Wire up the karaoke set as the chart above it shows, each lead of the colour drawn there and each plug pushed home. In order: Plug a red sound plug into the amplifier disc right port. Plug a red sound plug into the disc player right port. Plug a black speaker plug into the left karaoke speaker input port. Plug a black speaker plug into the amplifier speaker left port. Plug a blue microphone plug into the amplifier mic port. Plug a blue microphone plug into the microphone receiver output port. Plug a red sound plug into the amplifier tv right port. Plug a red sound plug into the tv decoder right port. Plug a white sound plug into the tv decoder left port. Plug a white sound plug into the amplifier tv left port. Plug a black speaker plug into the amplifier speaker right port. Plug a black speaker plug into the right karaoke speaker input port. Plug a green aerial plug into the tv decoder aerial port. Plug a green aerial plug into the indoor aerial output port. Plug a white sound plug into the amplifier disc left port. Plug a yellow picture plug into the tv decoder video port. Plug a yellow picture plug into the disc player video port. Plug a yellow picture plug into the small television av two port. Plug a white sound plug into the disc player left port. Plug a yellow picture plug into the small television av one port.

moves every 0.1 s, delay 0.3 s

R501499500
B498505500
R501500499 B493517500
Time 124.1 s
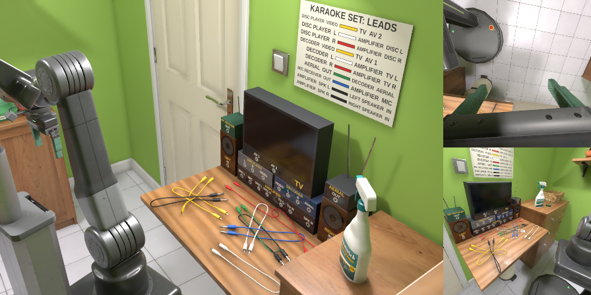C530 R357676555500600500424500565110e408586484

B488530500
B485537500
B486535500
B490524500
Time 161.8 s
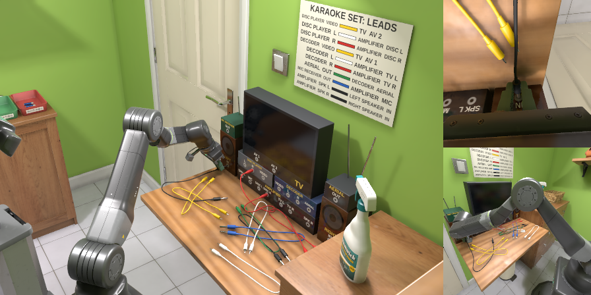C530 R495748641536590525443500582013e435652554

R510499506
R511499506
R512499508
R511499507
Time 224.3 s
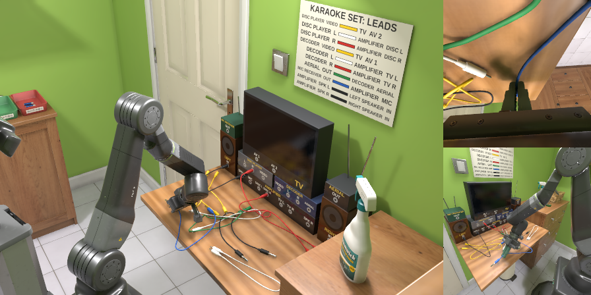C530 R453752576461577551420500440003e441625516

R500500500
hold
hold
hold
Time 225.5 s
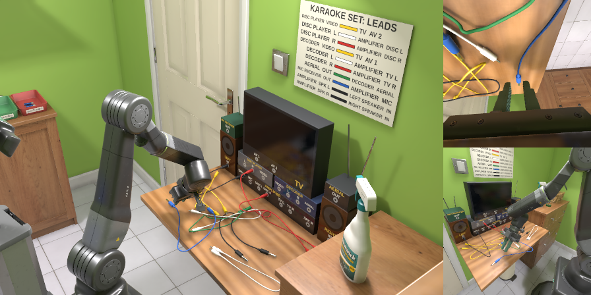C530 R458740575466580548418500442021e435619508

R540503495500507499500
R525501497500504500500
R511500498500502500500
hold
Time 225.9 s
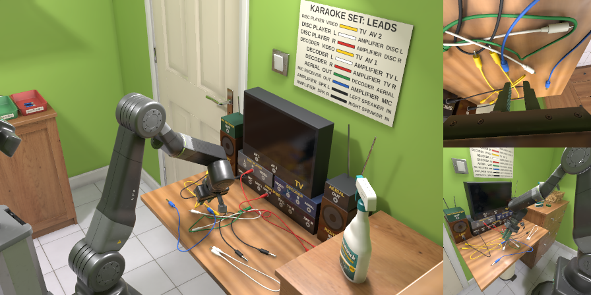C530 R482740572474582551411500455021e443622507

hold
hold
hold
hold
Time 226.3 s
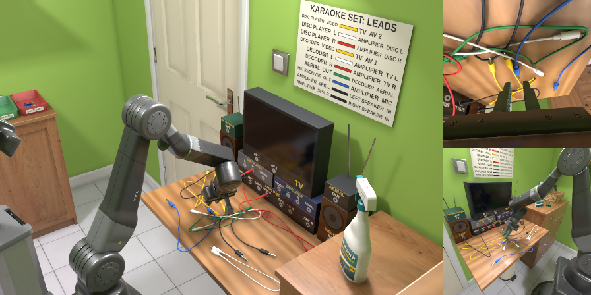C530 R487741571475582552409499458021e447623507

R497503503498500499500
R494508507496499498500
R492514510494497497500
R491517512493496496500
R493517509495497497500
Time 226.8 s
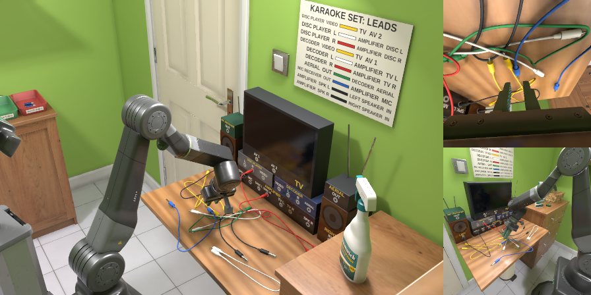C530 R486742572476583550410499457021e447623508

R496515504498499498500
R498511501499500499500
R499508500
R499505500
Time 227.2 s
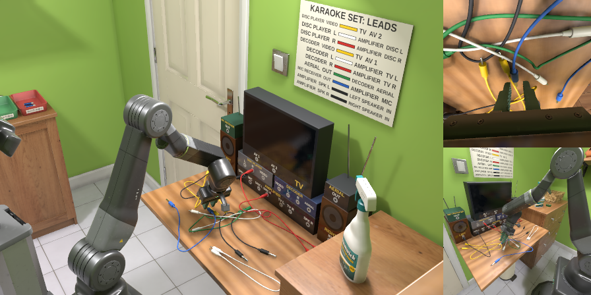C530 R483750577478588542412500453021e447627516

R499501499
hold
R500500499500500500479
hold
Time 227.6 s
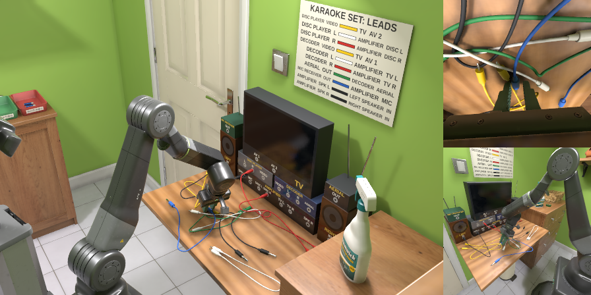C530 R483753577478588541412500453021e448628518

hold
hold
hold
hold
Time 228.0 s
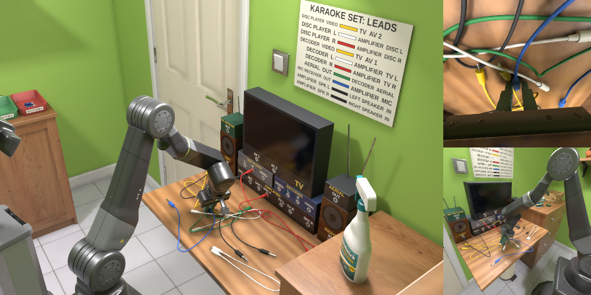C530 R483753577478588541412500453013e448628518

R499499500
R499494500
R499486500
R501480501
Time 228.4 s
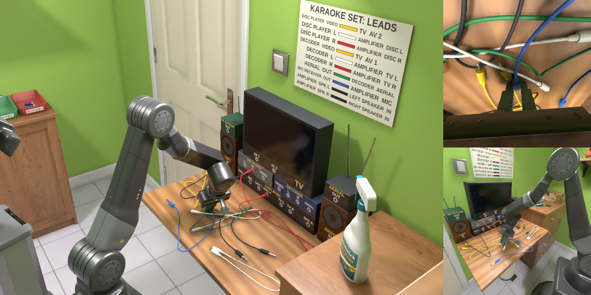C530 R483753577478588541412500453013e448628518

R504479502
R505485503
R502493501
hold
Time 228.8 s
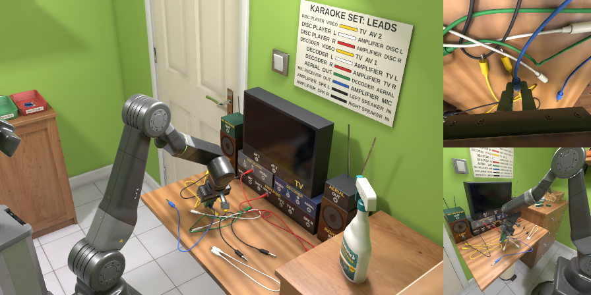C530 R484745578478588541412500453013e445625514

hold
hold
R503500504501506500500
R507500508501514500500
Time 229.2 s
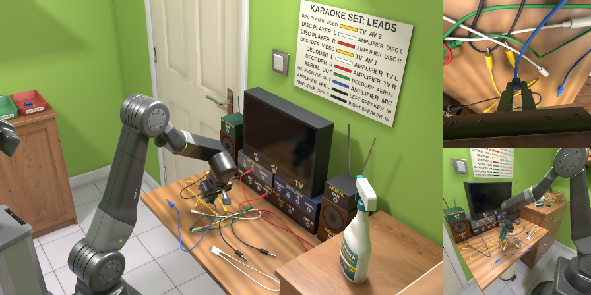C530 R484744578478588541412500453013e445625514

R511500513501523500500
R515500517502530500500
R517501518502533500500
R517501517502534500500
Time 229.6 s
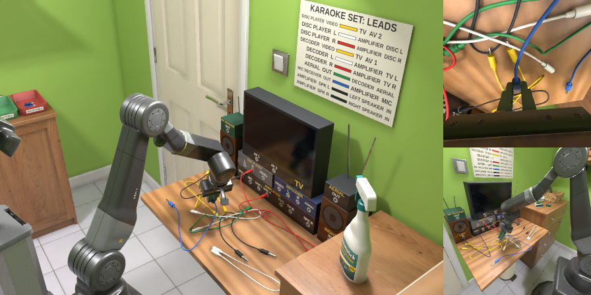C530 R487744581484588545406500467013e444625514

R517501516501533499500
R516501515501531499500
R514500513502528499500
R512499511502525498500
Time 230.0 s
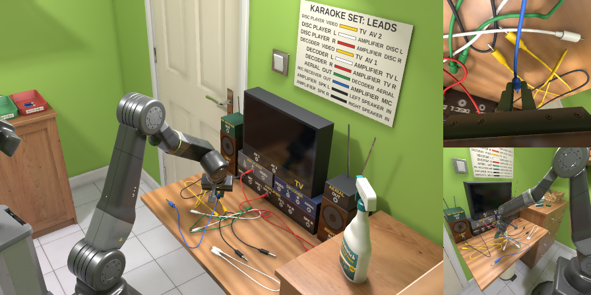C530 R494745589508587549401499517013e442625517

R512500510501523498500
R511506510501521499500
R509513508501519499500
R506516505501513499500
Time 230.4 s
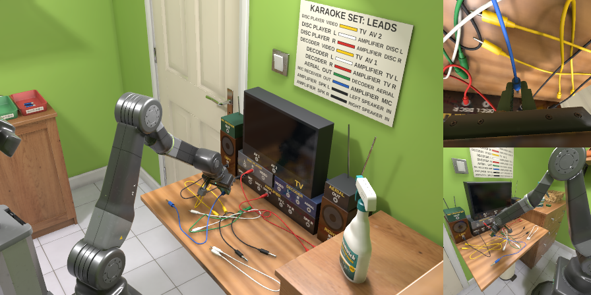C530 R501745595530586541419500559013e439628525

R502515502501505500510
R500510499501501500508
hold
hold
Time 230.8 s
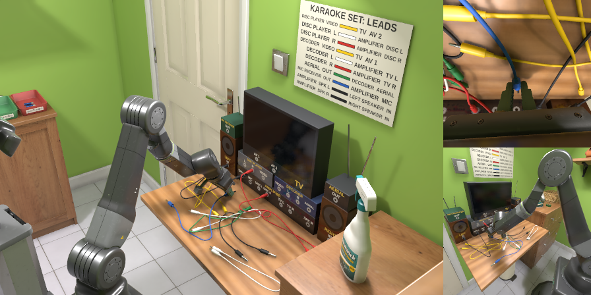C530 R504751598538585535432500573013e441633531

hold
hold
hold
hold
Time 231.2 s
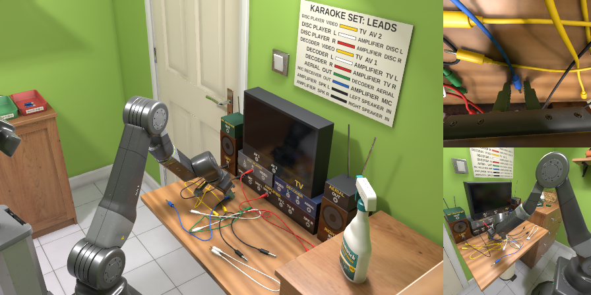C530 R504753598538585536432500573021e442634532

hold
R497500498501497500500
R495500496501493499500
R495500495501492499500
R495500496501493499500
R496500498501495499500
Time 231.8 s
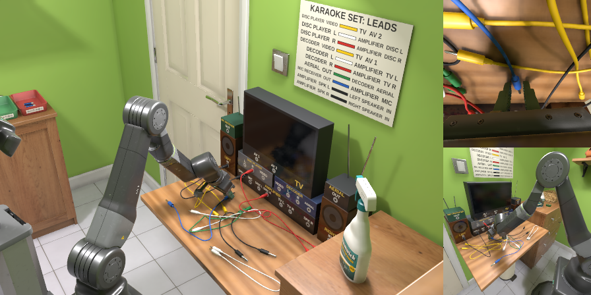C530 R503753598537585538429500571021e442634532

hold
R500500499500500500500
R500500499500500500479
hold
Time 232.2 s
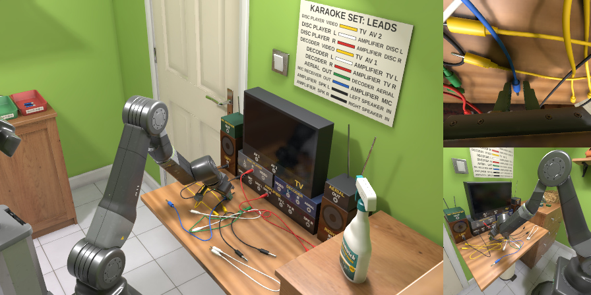C530 R502753597535584542423500564021e442633530

hold
hold
hold
hold
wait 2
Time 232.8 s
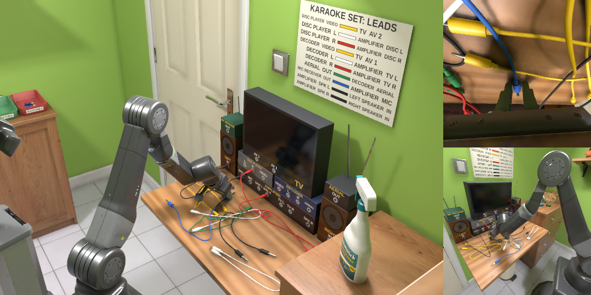C530 R502753596535584542423500564013e442633530

R499491499
R500483500501502501500
R504479505505509505500
R509480511510517509500
R516493516511517508500
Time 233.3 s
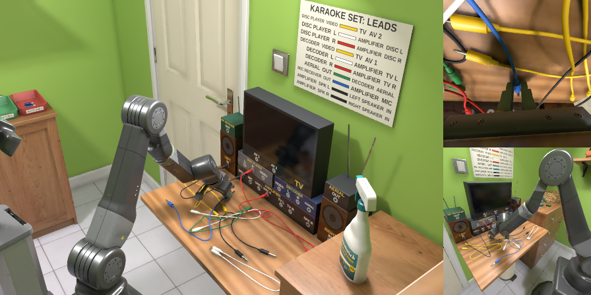C530 R502750597535584542424499565013e440631528

R521506518509513505500
R520508515505508503500
R515502509
R507499503
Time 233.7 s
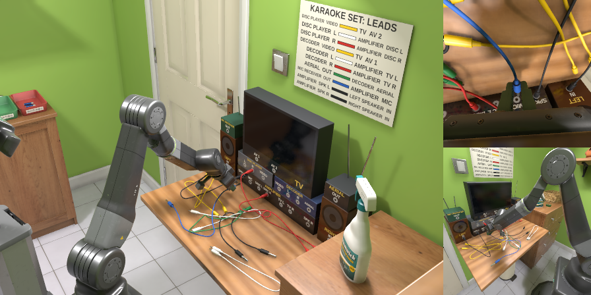C530 R507746602536582545440483578013e441631528

R502500500
R500499500
hold
hold
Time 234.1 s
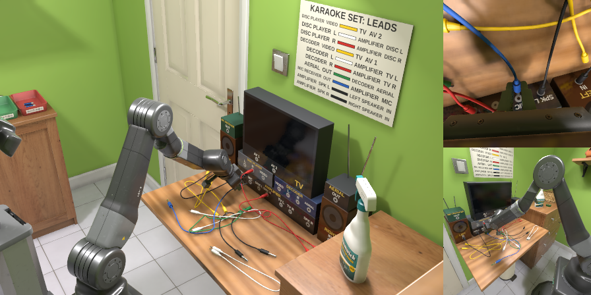C530 R512748606536581546444479580013e445635532

R503498501
R506498503
R507499504
R506499503
R505499503
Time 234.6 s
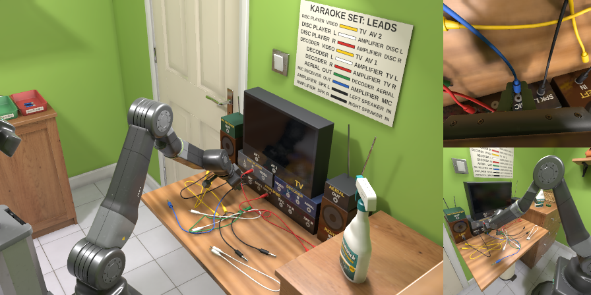C530 R513748607536581546444479580013e445636533

R504499503
hold
R501499500
hold
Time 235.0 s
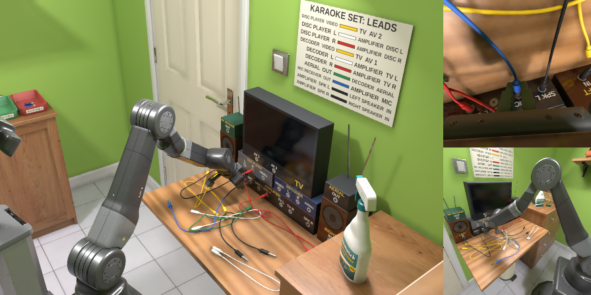C530 R516748608536581546444479580013e447637534

hold
hold
hold
R502499502
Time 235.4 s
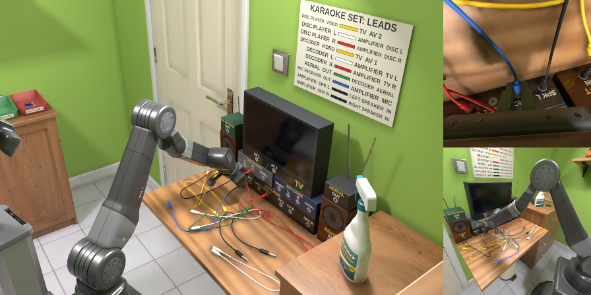C530 R517748609536581546444479580013e447638534

R506499504
R508499505
R509499506
R509499506500500500500
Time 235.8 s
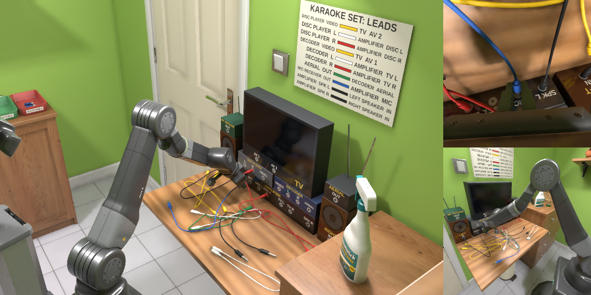C530 R517748609536581546444479580013e447638534

R510499507
R513499509
R514498510
R510498507
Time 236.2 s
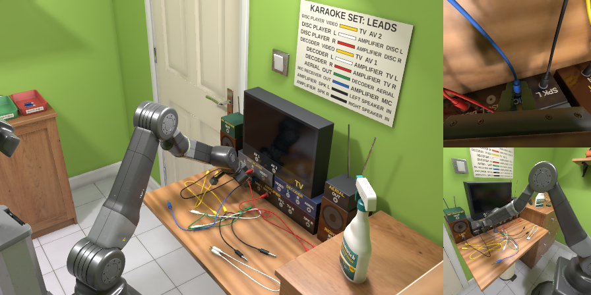C530 R520748611535582546444479580013e449640535

R507498505
R504498503
R501498501
hold
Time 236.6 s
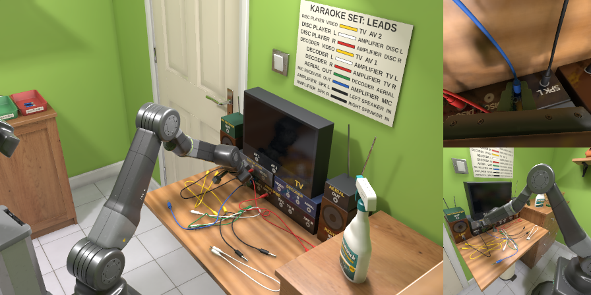C530 R522748612535582546444479580013e450641536

hold
hold
R500499499500500500500
hold
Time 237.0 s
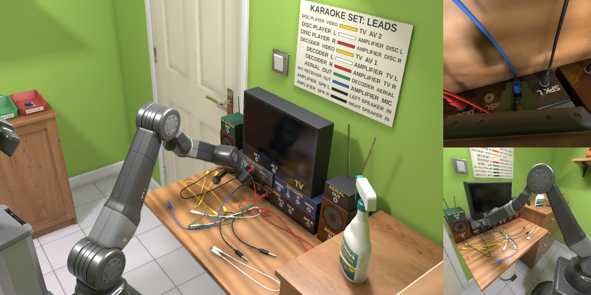C530 R522748612536581546444479580013e450641536

hold
hold
R499499499500500500500
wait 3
R499499499500500500510
hold
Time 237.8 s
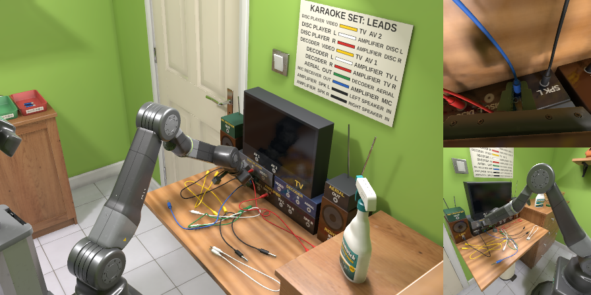C530 R522748612536581547444479580013e450640536

hold
hold
hold
hold
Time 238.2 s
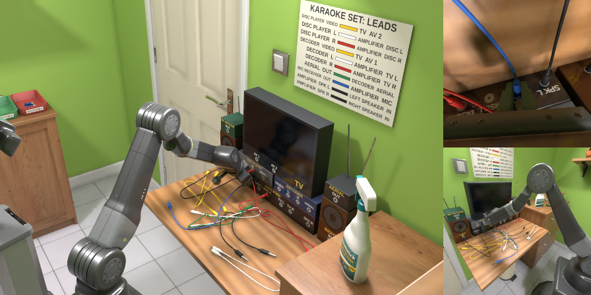C530 R522748612536581547444479580018e450640536

hold
hold
R497492497
R494484495
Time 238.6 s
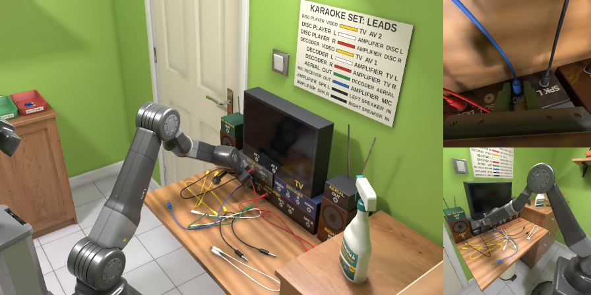C530 R521748612536581547444479580023e450640536

R487475492499499500500
R481467490499496500500
R475458488498492499500
R471454488497487499500
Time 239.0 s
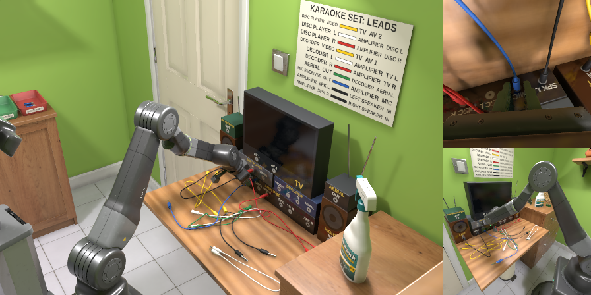C530 R520744611535581546444479580023e447636532

R464456487496482500500
R458462484496479500500
R451474481495475499500
R446485479495472498500
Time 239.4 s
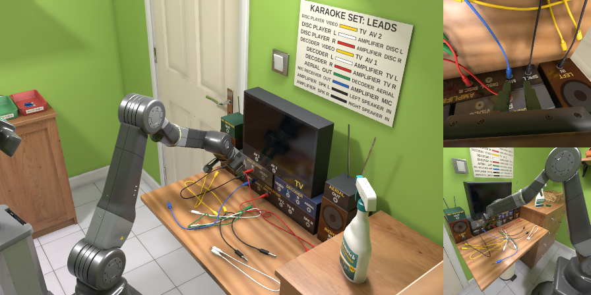C530 R510728606531582548434481573023e439627523

R444494478495471497500
R443500477495471497500
R444507477495472497500
R446515477495472497500
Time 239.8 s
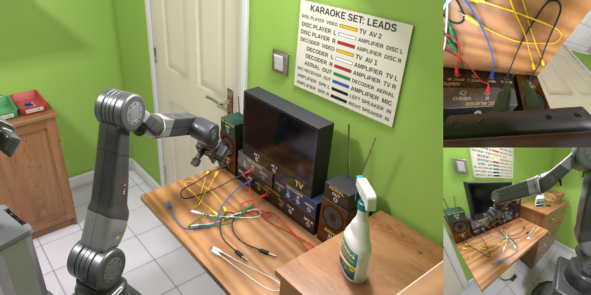C530 R489716598514585551412487545023e429618508

R450526479496474497500
R457535482497478497500
R466540485498483497500
R474540488499487498500
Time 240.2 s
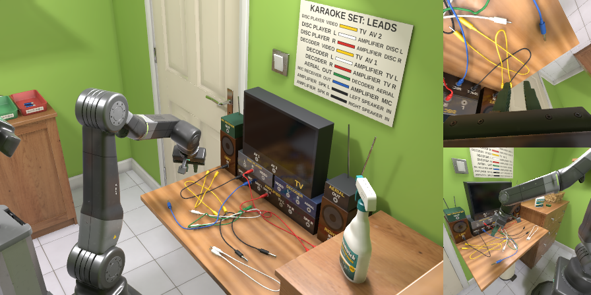C530 R465718589498588548400495505023e421614499

R483531492499491499500
R490519495499494499500
R495508497
R498502498
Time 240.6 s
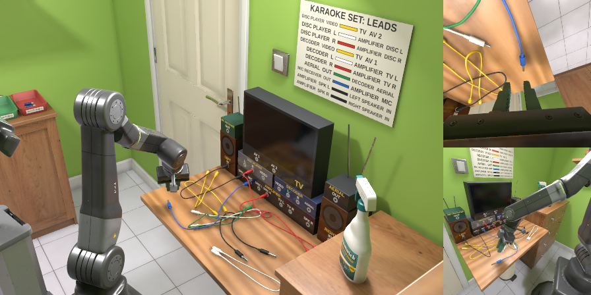C530 R449735582489590543403499477023e420615503

hold
hold
R499507502498501500500
R499515504496502499500
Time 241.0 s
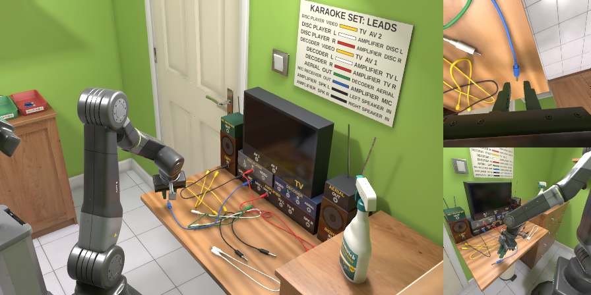C530 R447740581488590542404500472023e420616506

R499522505495502499500
R499524505495502499500
R499520503497502499500
R499513500
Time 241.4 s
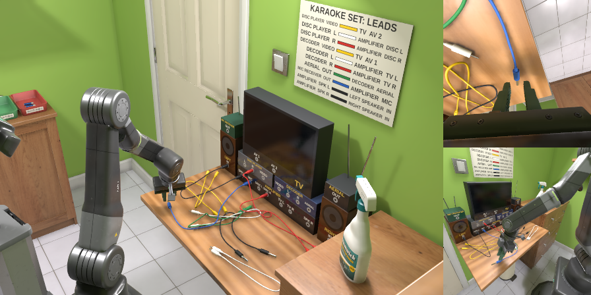C530 R446745582489592538403500474023e421617509

R500506498
hold
R500500499
R500500499500500500477
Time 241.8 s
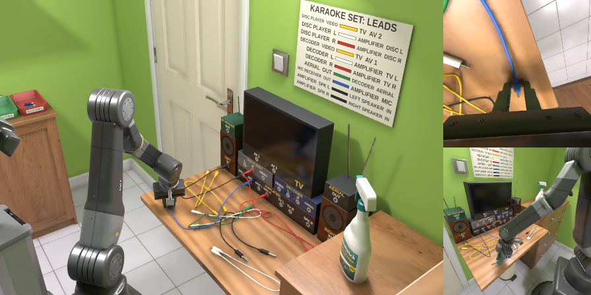C530 R446753583491593535403500476023e422621518

hold
hold
hold
hold
hold
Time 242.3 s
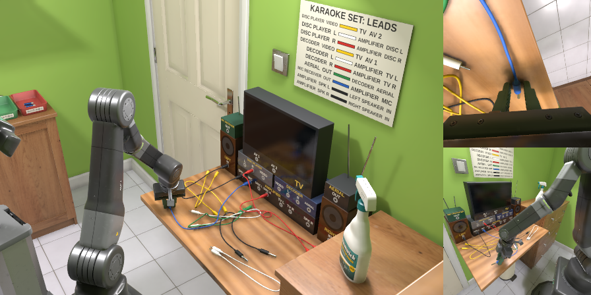C530 R446753583491593535403500476013e423621519

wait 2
R500491500
R500481499
R501469495501505500500
R502460490501511500500
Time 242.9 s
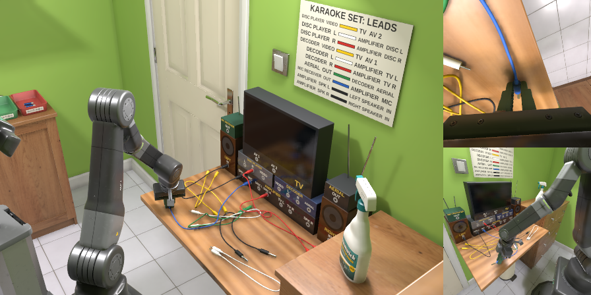C530 R446753583491593535403499476012e423621519

R505452484502519500500
R508448481503527500500
R512446490503529500500
R517447503502528499500
